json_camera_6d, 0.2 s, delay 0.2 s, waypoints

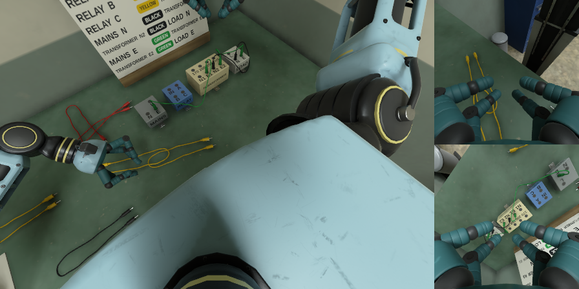R -7 -331 421, 0 38 93, -100 -4 2, 33, tips 19 -24 109, 19 24 109, -19 17 131, -19 -17 131. L -229 61 461, 78 32 54, -12 92 -36, 32, tips 19 24 109, 19 -24 109, -19 -17 131, -19 17 131. Base. Head -40 68. Camera 595, 0 -38 -93
{"right": {"position": [-0.007, -0.331, 0.421], "rotation": [-0.046, 0.925, -0.377, -0.999, -0.041, 0.021], "gripper": 0.033, "thumb": [0.019, -0.024, 0.109], "index": [0.019, 0.024, 0.109], "middle": [-0.019, 0.017, 0.131], "ring": [-0.019, -0.017, 0.131]}, "left": {"position": [-0.229, 0.061, 0.461], "rotation": [0.613, -0.217, -0.760, -0.124, 0.923, -0.364], "gripper": 0.032, "thumb": [0.019, 0.024, 0.109], "index": [0.019, -0.024, 0.109], "middle": [-0.019, -0.017, 0.131], "ring": [-0.019, 0.017, 0.131]}, "base": [0.000, 0.000, 0.000], "head": [-0.700, 1.180]}

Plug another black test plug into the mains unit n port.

{"right": {"position": [-0.007, -0.331, 0.421], "rotation": [-0.046, 0.926, -0.375, -0.999, -0.040, 0.022], "gripper": 0.033, "thumb": [0.019, -0.024, 0.109], "index": [0.019, 0.024, 0.109], "middle": [-0.019, 0.017, 0.131], "ring": [-0.019, -0.016, 0.130]}, "left": {"position": [-0.272, 0.167, 0.462], "rotation": [0.350, -0.505, -0.789, 0.439, 0.833, -0.338], "gripper": 0.032, "thumb": [0.019, 0.024, 0.109], "index": [0.019, -0.024, 0.109], "middle": [-0.019, -0.016, 0.130], "ring": [-0.019, 0.016, 0.130]}, "base": [0.000, 0.000, 0.000], "head": [-0.705, 1.174]}
